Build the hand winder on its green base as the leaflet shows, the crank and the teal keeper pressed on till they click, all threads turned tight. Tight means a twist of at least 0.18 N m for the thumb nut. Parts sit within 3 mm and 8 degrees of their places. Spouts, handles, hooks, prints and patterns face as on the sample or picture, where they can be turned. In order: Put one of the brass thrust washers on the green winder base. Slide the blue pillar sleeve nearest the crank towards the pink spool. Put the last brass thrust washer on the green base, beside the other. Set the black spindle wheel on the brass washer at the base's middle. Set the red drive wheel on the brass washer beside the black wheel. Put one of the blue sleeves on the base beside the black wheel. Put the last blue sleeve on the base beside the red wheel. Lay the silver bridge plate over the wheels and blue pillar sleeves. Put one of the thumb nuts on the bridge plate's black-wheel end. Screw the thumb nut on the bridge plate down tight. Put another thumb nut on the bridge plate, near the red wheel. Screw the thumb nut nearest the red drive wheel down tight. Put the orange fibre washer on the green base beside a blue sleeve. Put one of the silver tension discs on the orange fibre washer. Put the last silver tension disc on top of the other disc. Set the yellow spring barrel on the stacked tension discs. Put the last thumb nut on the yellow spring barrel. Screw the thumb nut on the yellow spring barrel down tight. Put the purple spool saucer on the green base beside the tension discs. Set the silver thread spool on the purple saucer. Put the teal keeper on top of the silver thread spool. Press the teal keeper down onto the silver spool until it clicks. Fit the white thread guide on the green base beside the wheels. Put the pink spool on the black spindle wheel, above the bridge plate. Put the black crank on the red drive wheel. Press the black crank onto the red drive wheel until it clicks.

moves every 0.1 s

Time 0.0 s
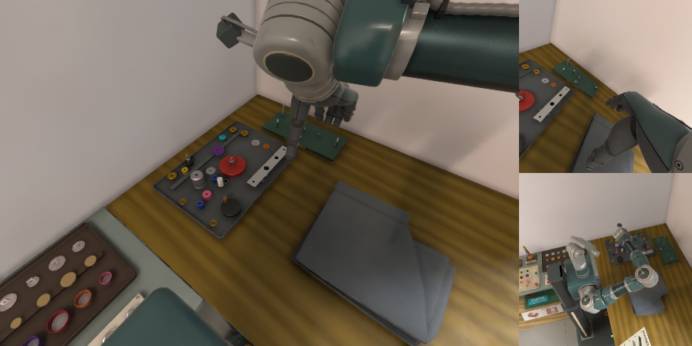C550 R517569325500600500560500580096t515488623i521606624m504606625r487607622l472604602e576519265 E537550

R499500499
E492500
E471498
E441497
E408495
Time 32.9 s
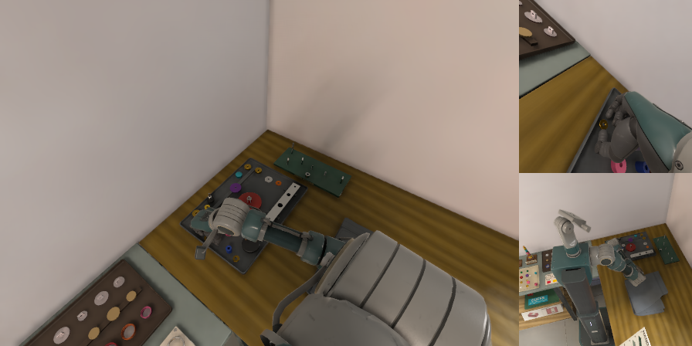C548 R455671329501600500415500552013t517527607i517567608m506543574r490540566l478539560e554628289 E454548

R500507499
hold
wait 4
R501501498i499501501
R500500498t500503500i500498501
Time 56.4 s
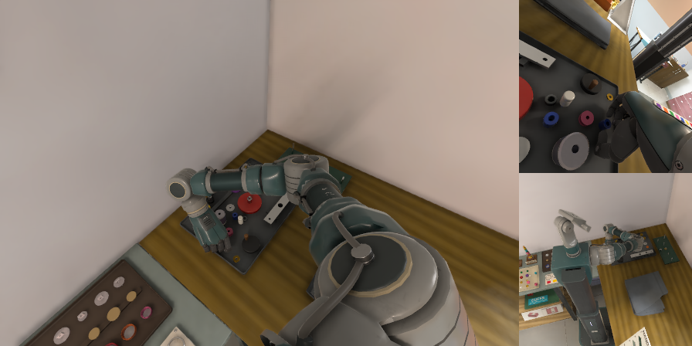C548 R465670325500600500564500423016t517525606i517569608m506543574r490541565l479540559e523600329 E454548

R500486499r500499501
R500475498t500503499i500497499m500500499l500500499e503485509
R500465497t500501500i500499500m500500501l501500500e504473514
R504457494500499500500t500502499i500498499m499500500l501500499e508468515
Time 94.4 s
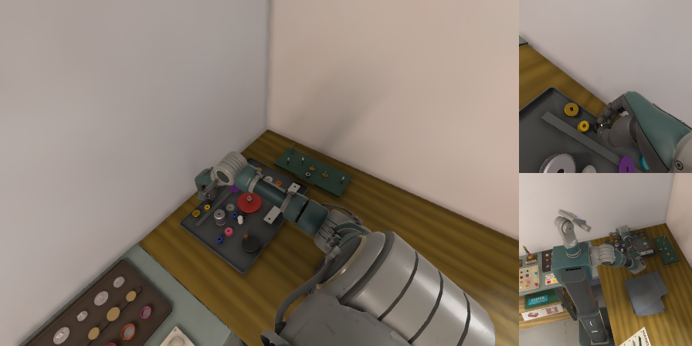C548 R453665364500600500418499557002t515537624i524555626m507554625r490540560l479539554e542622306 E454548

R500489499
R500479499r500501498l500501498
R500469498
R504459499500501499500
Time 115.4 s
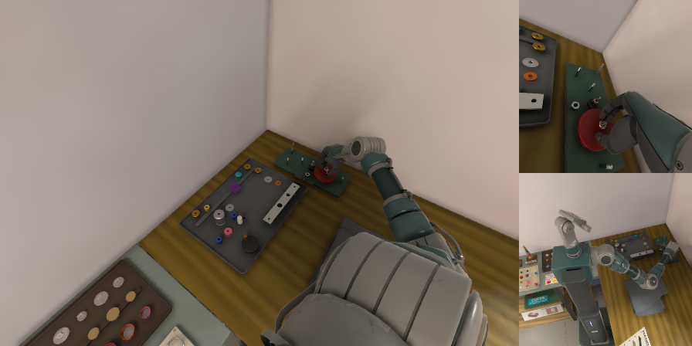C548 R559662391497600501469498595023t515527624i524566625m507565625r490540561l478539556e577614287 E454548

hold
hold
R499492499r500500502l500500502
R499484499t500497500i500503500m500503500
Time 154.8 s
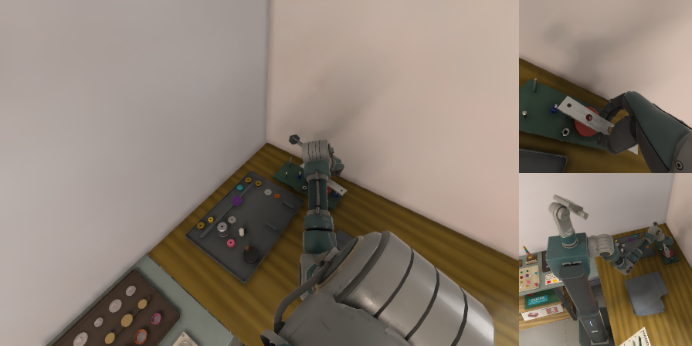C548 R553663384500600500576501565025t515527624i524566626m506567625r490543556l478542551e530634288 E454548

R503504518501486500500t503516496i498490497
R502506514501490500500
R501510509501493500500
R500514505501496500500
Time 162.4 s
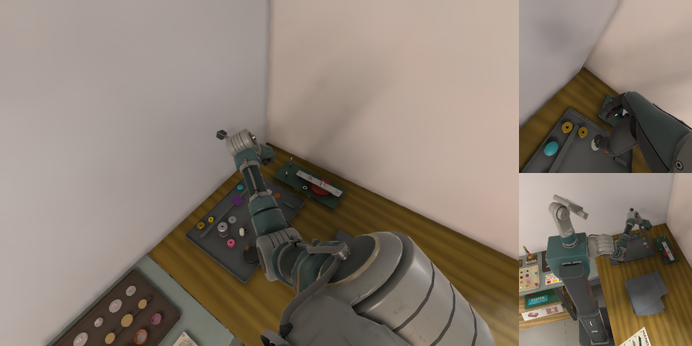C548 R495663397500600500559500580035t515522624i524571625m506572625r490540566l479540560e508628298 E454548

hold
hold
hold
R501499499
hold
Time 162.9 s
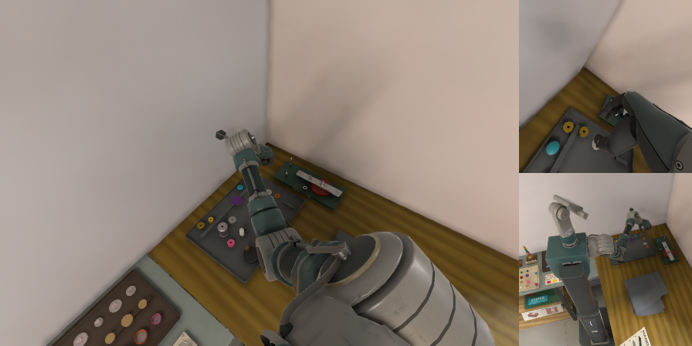C548 R494663396500600500559500580035t515522624i524571625m506572625r490540566l479540560e508628298 E454548

R500502499
R500508499e500508502
R500517498e500517502
R500524498e500522501
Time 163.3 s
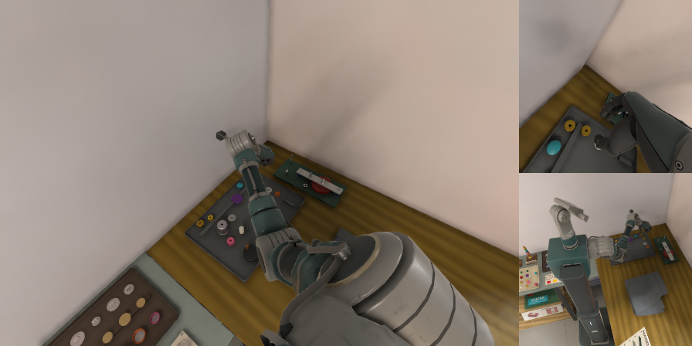C548 R494664396500600500559500580035t515522624i524571625m506572625r490540566l479540560e508627298 E454548

R500524499e500521501
R500522499e500520502
R500520499e500520502
R500520498e500520502
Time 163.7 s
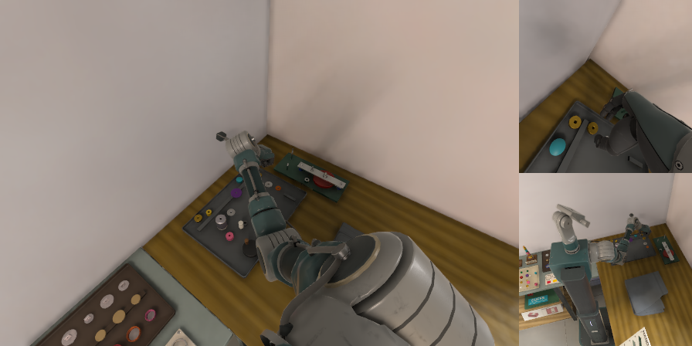C548 R494664397500600500559500580035t515522624i524571625m506572625r490540566l479540560e508628298 E454548

R500518498e500520502
R500513499e500519503
hold
R500499499
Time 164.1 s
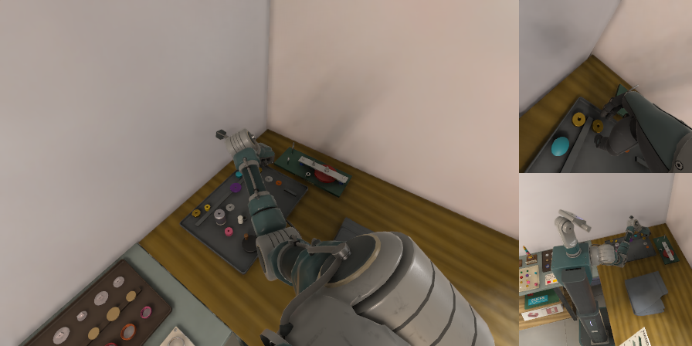C548 R494662397500600500559500580035t515522624i524571625m506572625r490540566l479540560e508628298 E454548

hold
hold
hold
R501506499
R501511500
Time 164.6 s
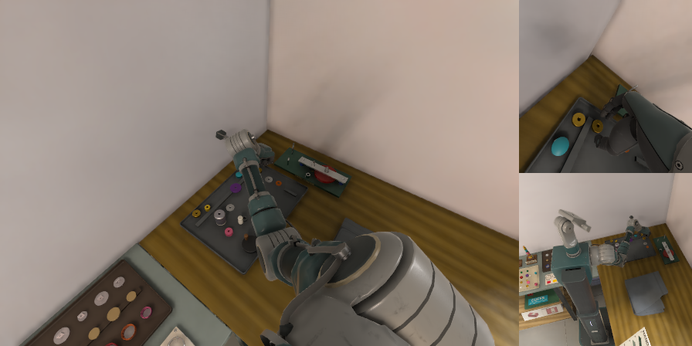C548 R494663397500600500559500581035t515522624i524571625m506572625r490540566l479540560e508628298 E454548

R501512499
R500509499
R500507499
R500506499
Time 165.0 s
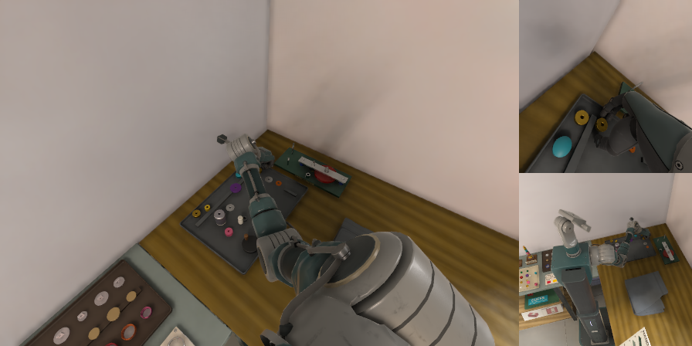C548 R495668397500600500559500580035t515522624i524571625m506572625r490540566l479540560e508628298 E454548

hold
hold
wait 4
R500501498t500503500i500497500m500498500
Rt500505500i500495500m500495500
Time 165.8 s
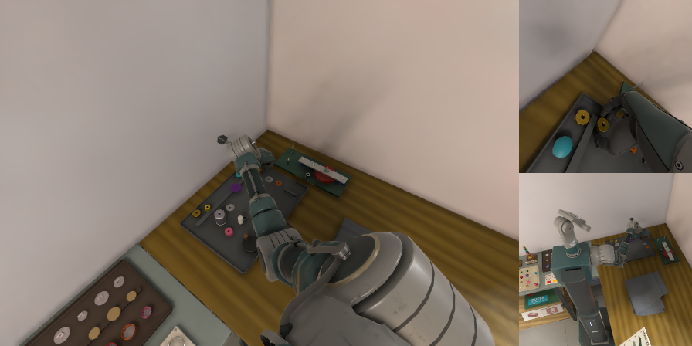C548 R495668397500600500559500581034t515522624i524571625m506571625r490540566l479540560e508628299 E454548

hold
Rt500505500i500495500m500495500
Rt500505500i500495500m500495500
Rt500506500i500495500m500495500
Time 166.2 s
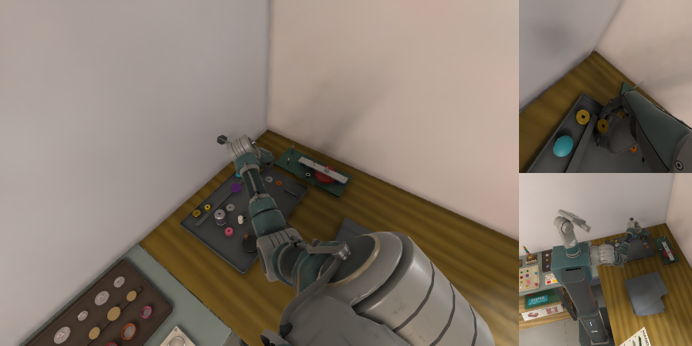C548 R494668397500600500559500581027t515523625i524565625m506565625r490540566l479540560e508628299 E454548

Rt500506500i500495500m500495500
Rt500507499i500494500m500495500
Rt500503499i500494500m500495500
Rt501508498i499498499m500499499
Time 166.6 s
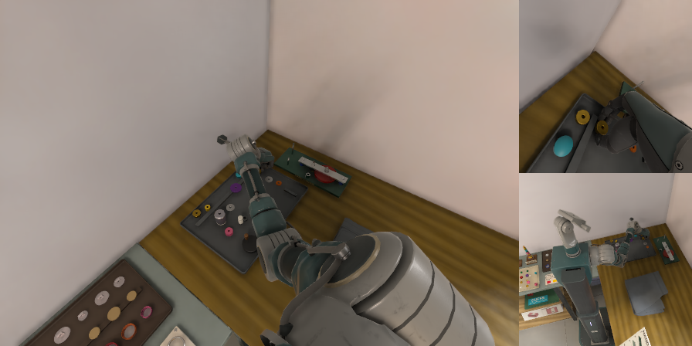C548 R494668397499600500559500581022t515524625i524561626m506561626r490540566l479540560e508628299 E454548

Rt501514497i499497498m500498498r500500498l500500498
Rt502520496i499496498m499497498r500500497
Ri499495498l501500497
Rt501517496i499494498m500495498r500500497
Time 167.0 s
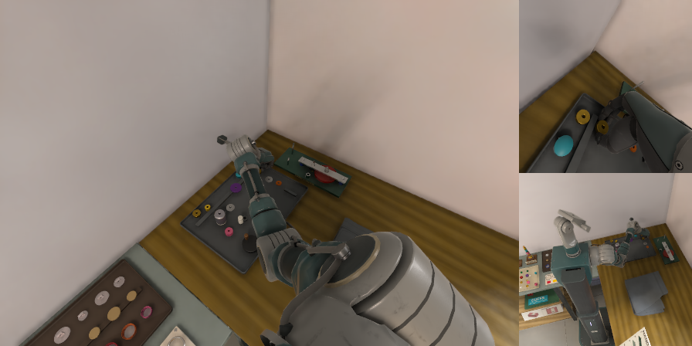C548 R494668397500600500559500581020t515526625i524561625m506561625r490540564l479540558e508628299 E454548

Ri499493498m500494498r500500497l501501498
Rl500500498
Rr500500497l500500498
R501500499
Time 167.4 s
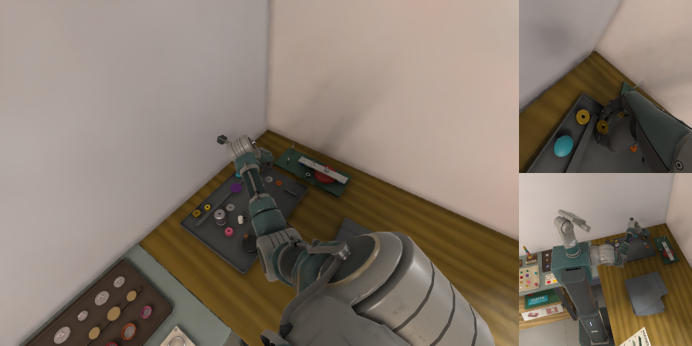C548 R494668397499600500559500581020t515526625i524561626m506561625r490540561l479540555e508628299 E454548

R501494499r500500497l500500498
R501486499
R500471498r500501498l500501498
R500460498500499500500
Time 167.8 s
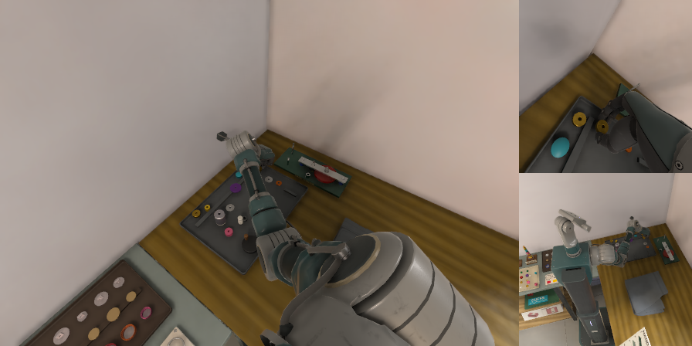C548 R495663397500600500559500580019t515527625i524561626m506561625r491540558l479540553e508628298 E454548

R504455499500494500500
R509458500500488500500r499501499l500501499
R514469500500484499500
R515480501500481499500
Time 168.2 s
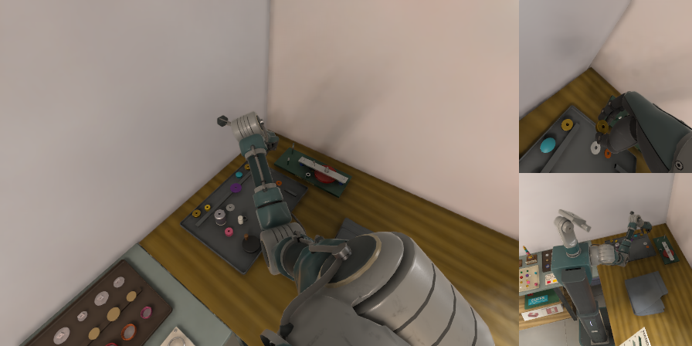C548 R497648397500600500550500587019t515527625i524561626m506561625r490541557l478541552e511627301 E454548

R515489502500480500500i498492497m500493497r500501499
R515493502500480500500
R515495502501480500500
R515497501500481500500
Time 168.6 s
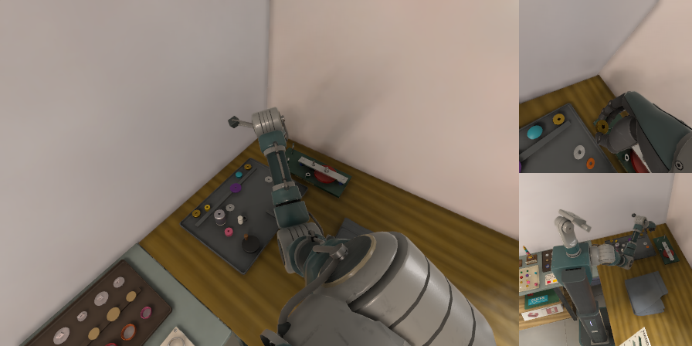C548 R503644399501600500523500597019t515527625i524561625m506561625r490542556l478542551e521628302 E454548

R515497501500481500500
R515498502500480500500
R515499502501480500500
R515499502501481500500
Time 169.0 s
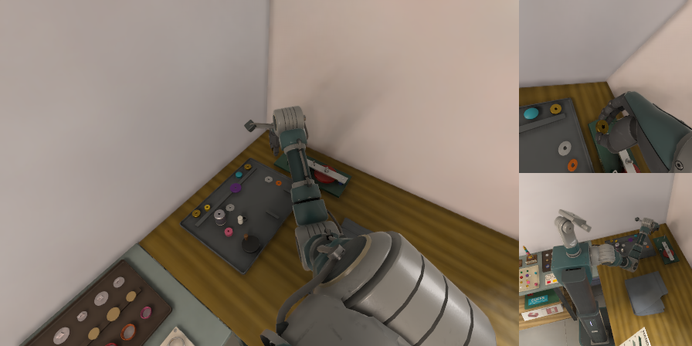C548 R510643400501600500494500600019t515527625i524561625m506561625r490542556l478542551e531627303 E454548

R515499501500481500500
R515499501500480500500
R515499501500480500500
R515499502500481500500
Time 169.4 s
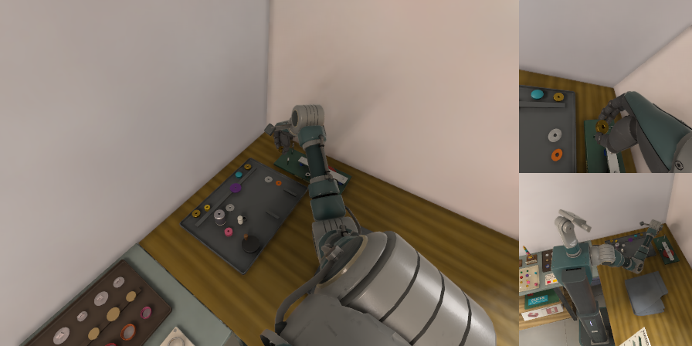C548 R517643401501600500463500593019t515527625i524561625m506561625r490542556l478542551e540624304 E454548

R515499502500481500500
R515500502500480501500
R515499501500480500500
R515500501501481500500
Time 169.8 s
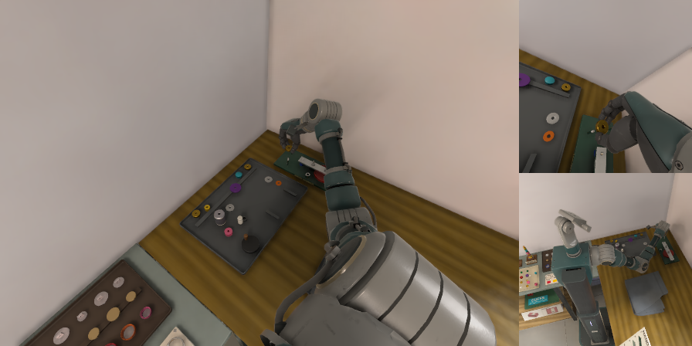C548 R522644402500600500441500581019t515527625i524561625m506561625r490542556l478542551e547619308 E454548

R515500501501481500500
R515501501500481500500
R515501502500480500500
R515502502500480500500t500515496r500501499l500500499
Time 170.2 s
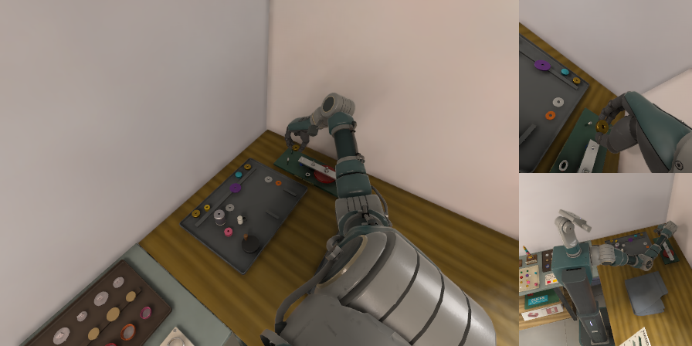C548 R529644404500600500419500558019t515527625i524561625m506561625r490542556l478542551e551612313 E454548

R515502502500481500500
R514503501500482500500
R513504500501484500500
R510505499501487500500
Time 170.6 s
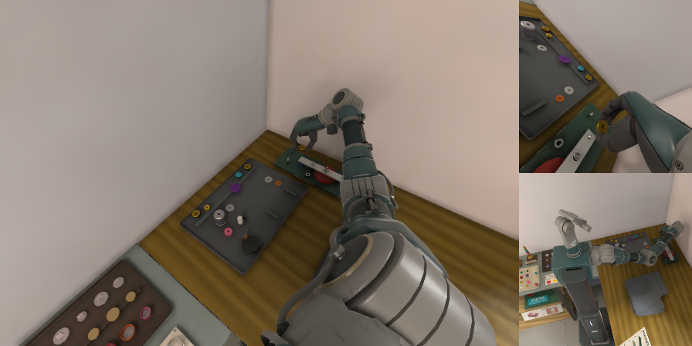C548 R535646405500600500406500535019t514527625i524561625m506561625r490543555l478542551e553604319 E454548

R507509499500491499500
R504512499500494499500
R502516499
R501516498
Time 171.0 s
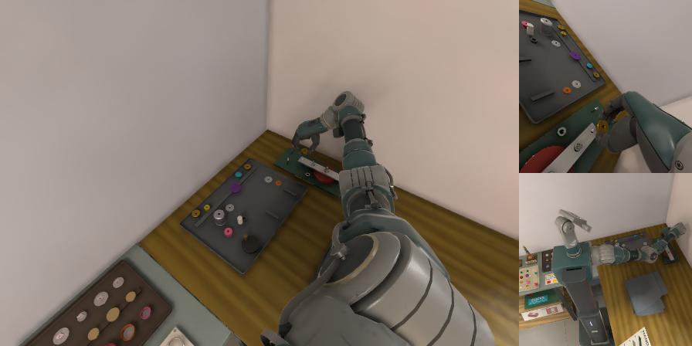C548 R537652405500600500403500526019t514527625i524561625m506561625r490543555l478542550e552601322 E454548

R500511498
hold
hold
hold
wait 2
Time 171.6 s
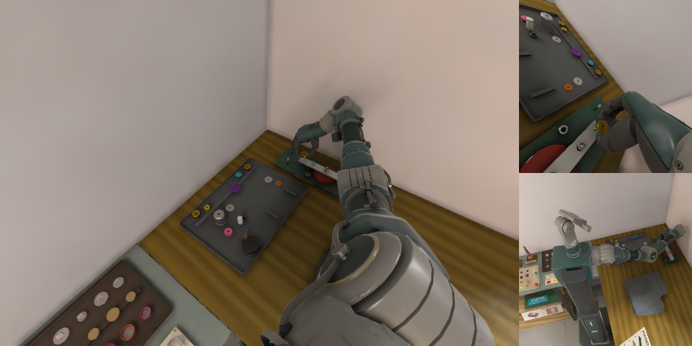C548 R537655405500600500403500526019t514527625i524561625m506561625r490543555l478542550e551601322 E454548

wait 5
R499498496
hold
hold
hold
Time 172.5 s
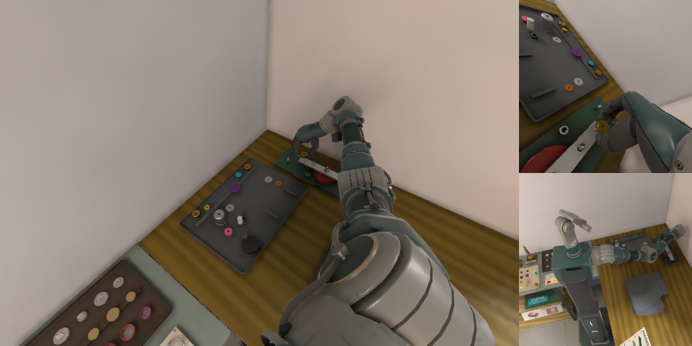C548 R537655405500600500403500526019t514527625i524561625m506561625r490543555l478542550e551601322 E454548

R499502498499500500500
R498506498498500500500
R498506498
R499504498
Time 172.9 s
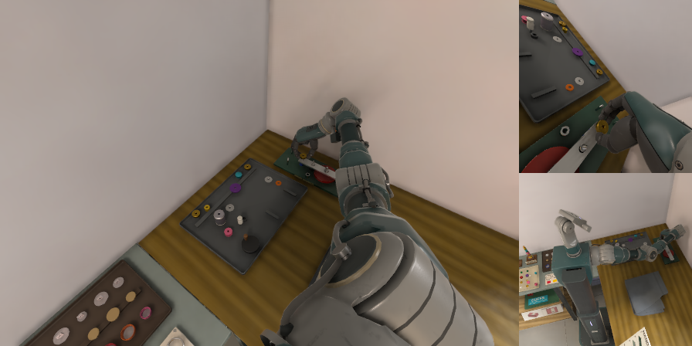C548 R537657405500600498403501526019t514527625i524561625m506561625r490543555l478542550e550600323 E454548

R500502498
R500502497
hold
R499501497
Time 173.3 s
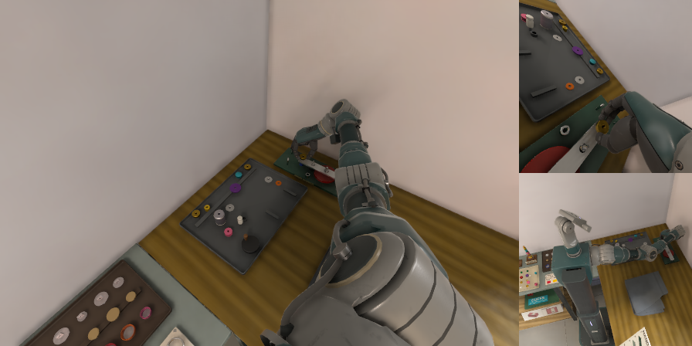C548 R537658405500600498403501526019t514527625i524561625m506561625r490543555l478542550e550600323 E454548

hold
hold
hold
hold
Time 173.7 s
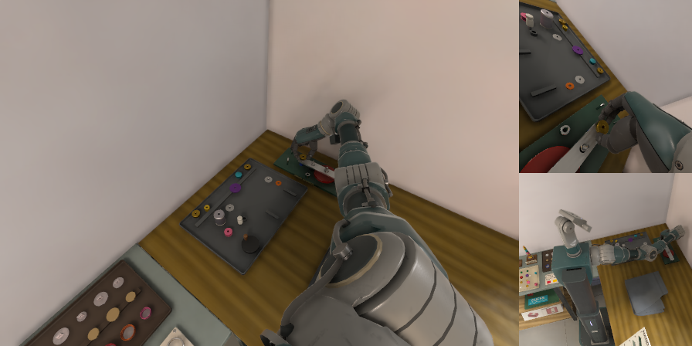C548 R537658405500600498403501526019t514526625i524561625m506561625r490543555l478542550e549600323 E454548

hold
R500499497
R500501497501500500500t503515496i499494498m500493496
R501502497502500500500
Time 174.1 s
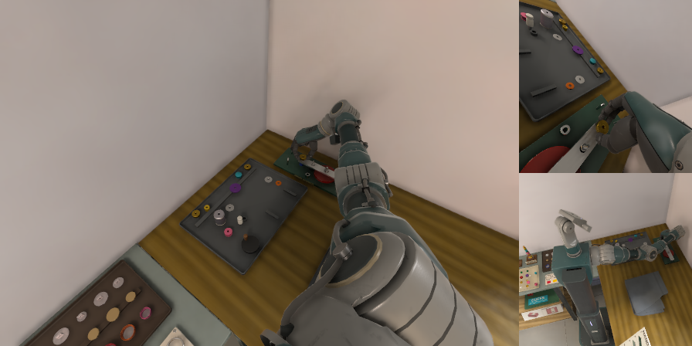C548 R537659405500600499403501526019t514526625i524560625m506561625r490543555l478542550e550600323 E454548

hold
R500500497501501500500
R500500498500506500500
R500500498500520500500
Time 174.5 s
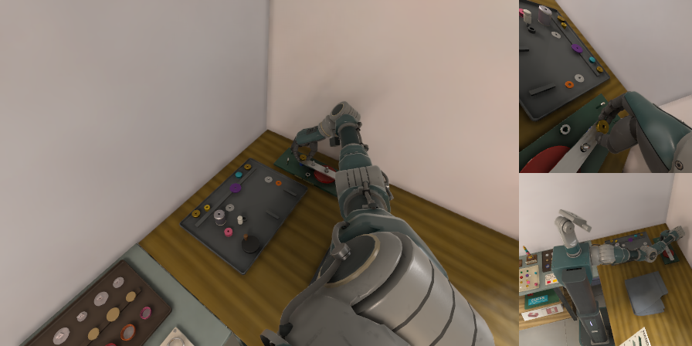C548 R537659405500600500404500529019t514527624i524561625m507561624r490543555l478542550e550602322 E454548

R501500498500534501500
R501500498500544501500
R501500498500550500500e496536465
R501500498500553500500
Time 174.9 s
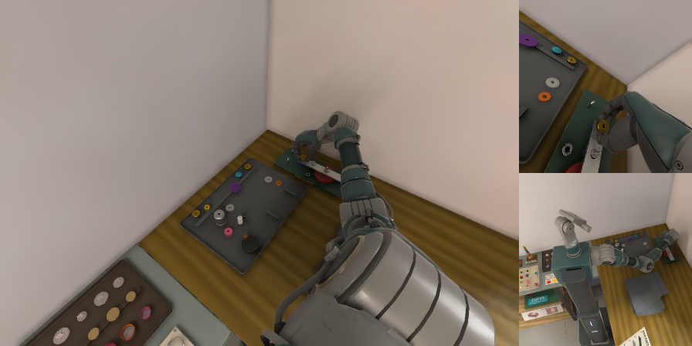C548 R537659405500600499436501577019t514527624i524561625m507562624r490543555l478542550e552616308 E454548

R501500499500554501500
R501500499500554501500e469522486
R501500498500554500500t502513497i498492498m499491497
R501500498500554500500
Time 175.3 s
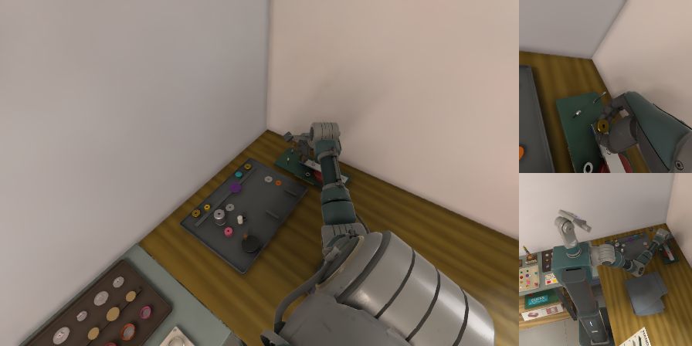C548 R538659406499600500507500600019t515528624i524562625m507562625r490543555l478542550e541626301 E454548

R501500498500553500500
R501500498499553500500
R500500498499554499500
R500500498499554499500
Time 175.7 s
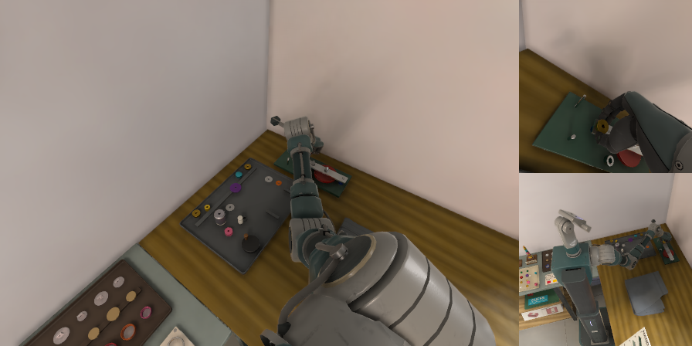C548 R538659406499600500574501567019t516527625i524561626m506561624r490543555l478542550e523624307 E454548

R500500498499554500500
R500500497499540500500
R500500497499520499500t500514497
hold
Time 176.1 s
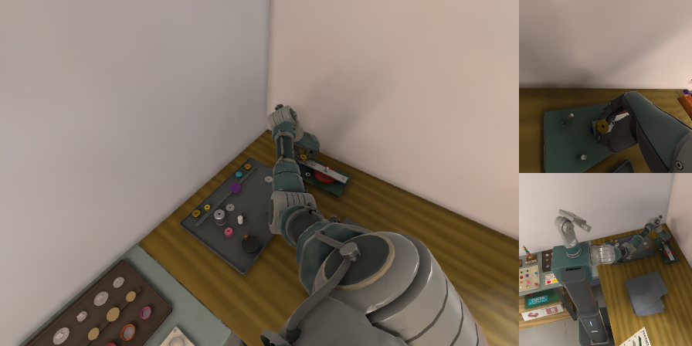C548 R538659406500600500598500520019t515527625i523561625m506561625r490543555l478542550e514615317 E454548

R500500498
hold
Rt499514497i499493498m500494498
R499499498t500507499i500497499m500497499
R498498497500501501500t501500500i499500500m500499500
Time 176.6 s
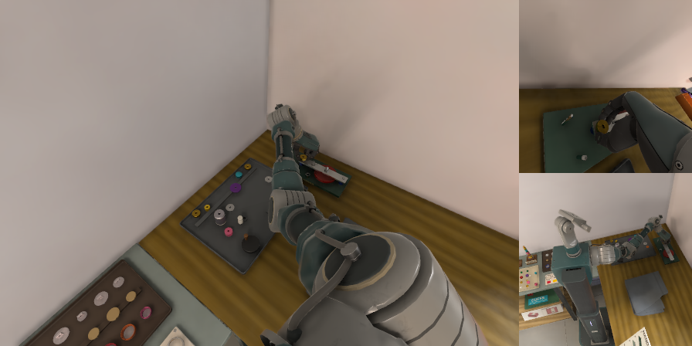C548 R538658406500600500598500518019t515527625i524561625m506561625r490543555l478542550e514614317 E454548

R498498497t500499500i500501500m500501500
R499498497500499500500t500498500i499501500
R499498498500485500500t499497499i500501499m500501499
R500499498501464500500t500496499i499502499m500503499
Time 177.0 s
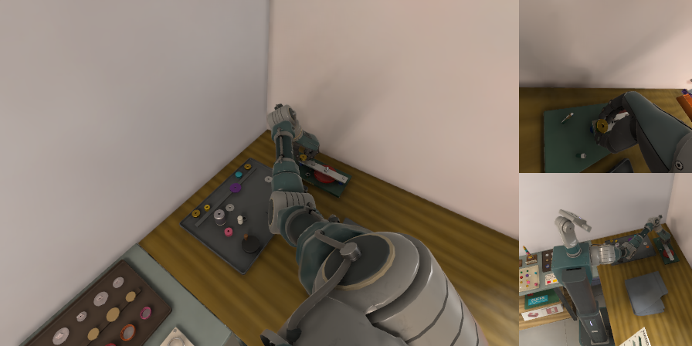C548 R538658405500600500598500520023t516525625i524564626m506563625r490543555l478542550e514616315 E454548

R500499498501449500500t500495499i500508499m500508499r500499502l500499501e529529468
R500498498501445499500t500498500i500508500m500509500r500498506l501498505
R501498499501444499500i500507500r500498505l500498504
R501499500501444500500i500501500m500502501r500499507l501499506
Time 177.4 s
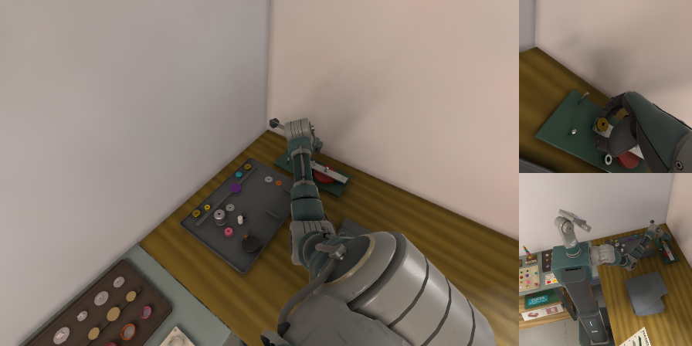C548 R538659405500600499553501585036t515521624i524573625m506572625r490541560l478540554e527627303 E454548

R501499500501445500500
R501498499501445500500t499502500i501500500m500500501r500499505l501500504
R501498499501445500500t500501500i500499500
R501498499501445500500t500505499i500499500m500498499r500500501
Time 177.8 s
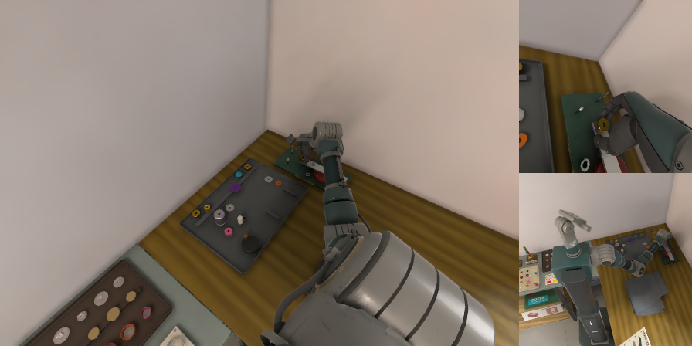C548 R538659405501600499477501597035t515522624i524573625m506572626r490540566l479539559e546624302 E454548

R501498499500445500500t500499500m500499499l500500501
R500498499500445501500t500499500i500500501m500499500
R501497500501458501500t499500500i500500501
R501497499501478501500t500506499i500498499m500498499r500500499l500500499
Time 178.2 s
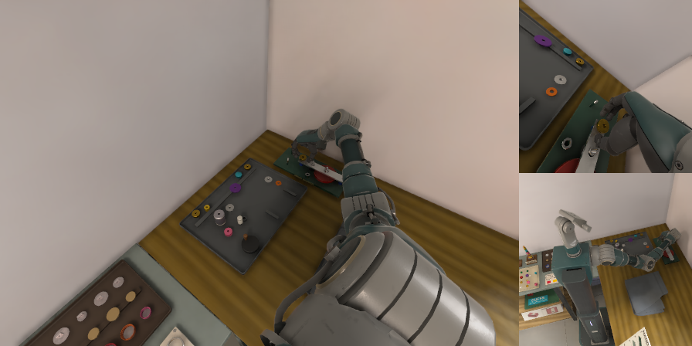C548 R537659405500600500418500557034t515523624i524572626m506571625r490540566l479539560e554611313 E454548

R501498497500492501500t500502500i500497499m500498500r500500501l500499500
Rt500502500i500496500r499500500l501500500
Rt501505499i500495500m500497500r500500498l500500498
Rt500501500i500501500m500499500r499500500l500501500
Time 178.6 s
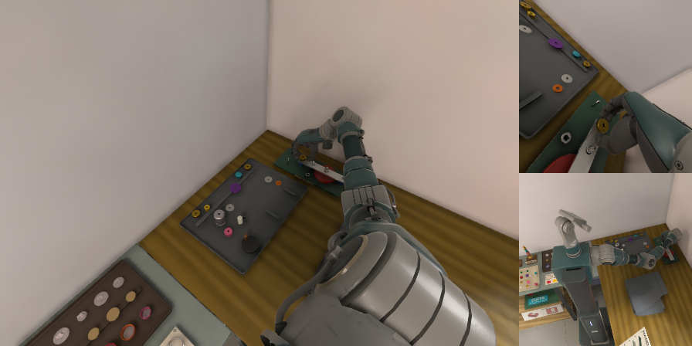C548 R538659405499600500414499551027t515527624i524568625m506569625r490540565l479539559e554609314 E454548

Rt500498501i500502500r500500501l500500501
Rt500496501m500501500
Rt500501500i500497500m500497500
R499499498500498500500t500505500i500495500m500496500
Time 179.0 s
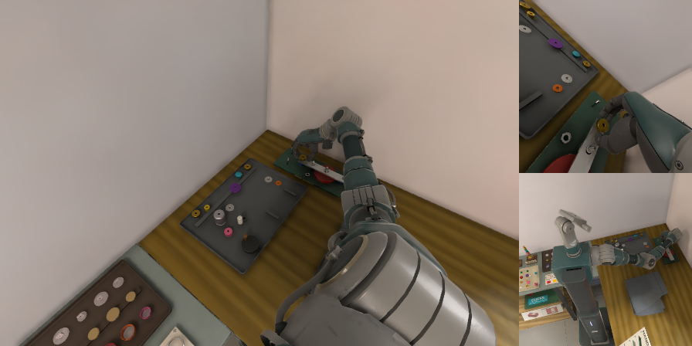C548 R538659405499600500414499551029t515525624i524569625m506569625r490540566l479539560e554609314 E454548

R498499498500496500500i500495500m500496500
R499499498500498500500t500504500i500495500m500501500
R500499498500501500500t500499500i500495500m500501500
R500499498500503500500t500502500i500499500m500499500
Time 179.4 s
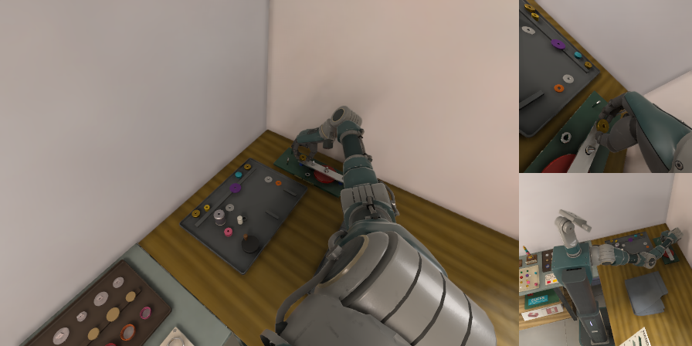C548 R537659405499600500413500549023t515528625i524564626m506567625r490540566l479539560e554608315 E454548

R500499499500508500500t500507498i499497499m500496499r500500499l500500499
R501499499500526500500t501511497i499496498m500495498r500500497l501500497e498520482
R501499498500544500500t501507498i499497499m500497499
R501499498500554500500t501507498r500500497
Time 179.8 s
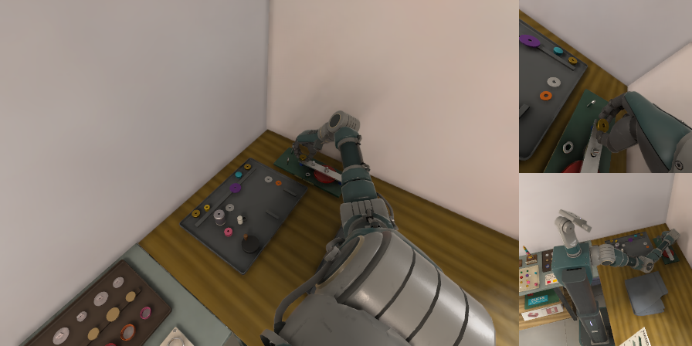C548 R538659405500600500435500576020t515530624i524564625m506565625r490540564l479539558e553616307 E454548

R501499499500556500500t501507498i499495498m500496499r500500497l500500497e479527477
R500499499500556501500t501508498i499494498m500495498
R500499499500556501500t501510498i499493498r500500497
R501499499500557500500t502511497i499493498m500494498r500500497l501501498
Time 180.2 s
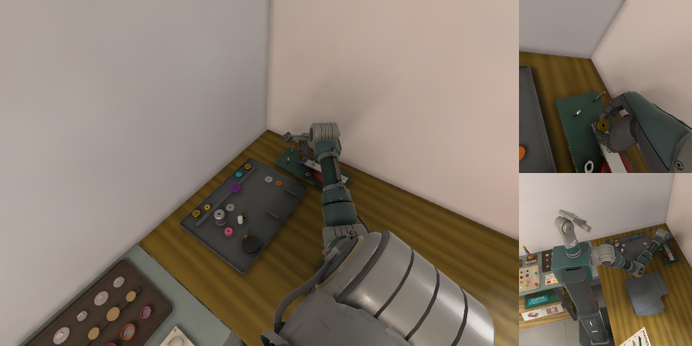C548 R538659405499600500509500600020t515530624i524564625m506565625r490540561l479539555e541626300 E454548

R501499499499557500500t502512497l501501498
R501499499499556500500t502510498m500496499r500501497l500501498
R501499498499556499500t502511497m500495498l500501498
R501499498499556499500t502510498i498494499m500496499
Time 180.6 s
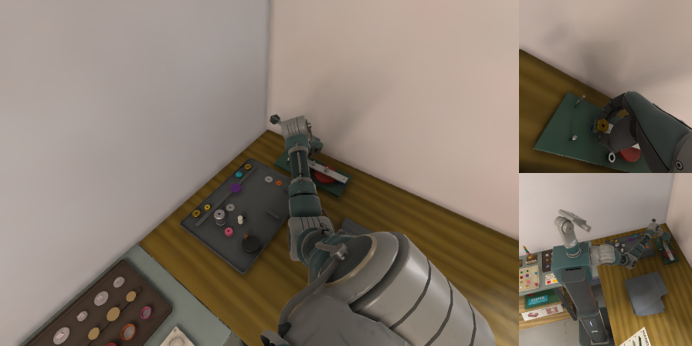C548 R538659406499600500579501562020t515529624i524564625m507564625r490541558l479541552e522624307 E454548

R501499498499552499500t501506498i499497499m500498499
R501498498500533499500t500502500i500499500m500499500l500500501
R501499498500513499500t499500500i501500500m500501500r500500501
R501499497500502500500t500499500i500501500m500501500
